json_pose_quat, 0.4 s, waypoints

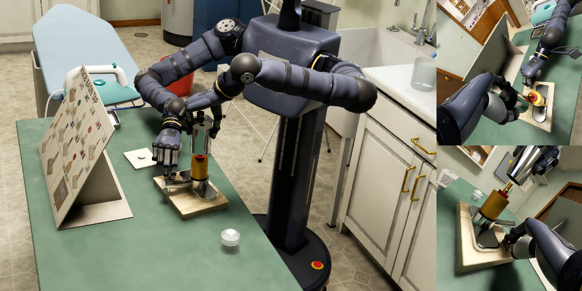R 604 47 36, 41 32 -85, 67 53 52, 0, tips 16 48 122, 25 53 126, 6 51 126, -10 42 58, -22 42 53. L 601 154 221, 1 0 -100, -41 91 0, 47, tips 15 -15 125, 24 -77 126, 6 -77 125, -10 -42 57, -22 -42 51. Camera 1540 1027 919, -66 -57 -50, -68 73 6
{"right": {"position": [0.604, 0.047, 0.036], "rotation": [0.121, 0.419, 0.866, 0.243], "gripper": 0.000, "thumb": [0.016, 0.048, 0.122], "index": [0.025, 0.053, 0.126], "middle": [0.006, 0.051, 0.126], "ring": [-0.010, 0.042, 0.058], "little": [-0.022, 0.042, 0.053]}, "left": {"position": [0.601, 0.154, 0.221], "rotation": [0.004, -0.208, 0.978, 0.001], "gripper": 0.047, "thumb": [0.015, -0.015, 0.125], "index": [0.024, -0.077, 0.126], "middle": [0.006, -0.077, 0.125], "ring": [-0.010, -0.042, 0.057], "little": [-0.022, -0.042, 0.051]}}

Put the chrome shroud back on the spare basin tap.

{"right": {"position": [0.605, 0.047, 0.020], "rotation": [0.113, 0.423, 0.868, 0.233], "thumb": [0.016, 0.049, 0.122], "index": [0.023, 0.047, 0.124], "middle": [0.006, 0.045, 0.123], "ring": [-0.011, 0.042, 0.058], "little": [-0.022, 0.041, 0.053]}, "left": {"position": [0.577, 0.130, 0.212], "rotation": [-0.001, -0.125, 0.992, 0.001], "gripper": 0.032, "thumb": [0.015, -0.030, 0.123], "index": [0.023, -0.070, 0.125], "middle": [0.006, -0.068, 0.123], "ring": [-0.010, -0.042, 0.056]}}
